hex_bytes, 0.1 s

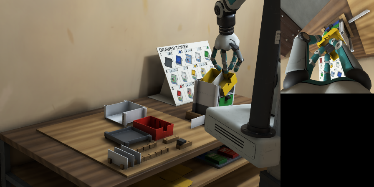R 387 388 1793, 18 97 18, -71 0 71, 54, tips 0 -37 147, 20 -6 153, 20 28 147, -21 28 147, -15 -2 150. Base. Camera 1447, 1 28 96, 100 -5 0

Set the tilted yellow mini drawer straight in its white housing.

8047FE7F8800800800A79800800800800800800800800800800800800800800800800800800
